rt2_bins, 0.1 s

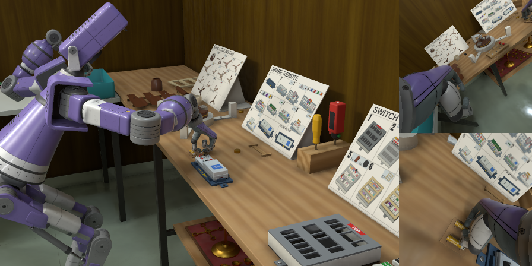R 539 -227 2, -19 -1 -98, 98 3 -19, 0, tips 18 34 107, 19 54 107, 6 44 67, -10 41 59. L 199 440 202, 0 0 -100, -100 9 0, 8, tips 18 -30 106, 18 -64 108, 6 -43 74, -10 -41 66. Base. Camera -70 -1825 696, 33 88 -34, 93 -36 -3

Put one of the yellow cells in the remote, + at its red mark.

0 127 128 133 128 128 128 255 128 128 128 128 128 128 128 128 128 128 128 128 128 128 128 128 128 128 233 128 128 128 128 128 128 128 128 128 128 128 128 128 128 128
